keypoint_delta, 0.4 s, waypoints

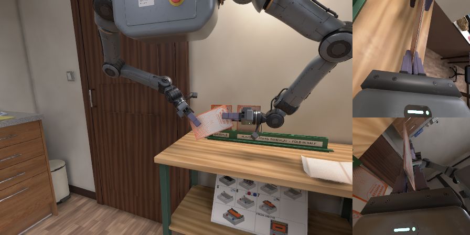R 223 195 909, -94 0 35, -31 -44 -84, 24. L 98 231 936, 57 64 -52, -30 -42 -85, 7. Base. Camera 1164, -1 21 98, 100 3 0

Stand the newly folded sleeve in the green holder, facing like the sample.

R485500508500499497500500496 L500500500503503506499497494 B500500500
